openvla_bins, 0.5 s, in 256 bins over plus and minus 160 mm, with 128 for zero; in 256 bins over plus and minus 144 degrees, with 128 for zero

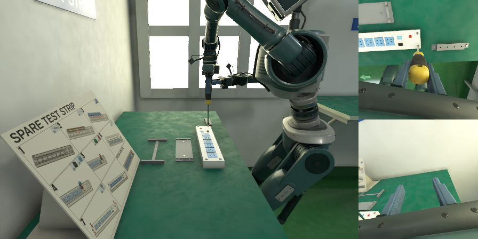R 170 -215 1357, -98 12 -16, -19 -27 94, 58. L 138 -137 1091, 1 95 30, 28 -29 92, 32. Base. Camera 402, 0 -96 -30

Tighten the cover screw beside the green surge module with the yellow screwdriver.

128 128 128 128 128 128 135 128 132 128 128 86 115 0 128 128 128
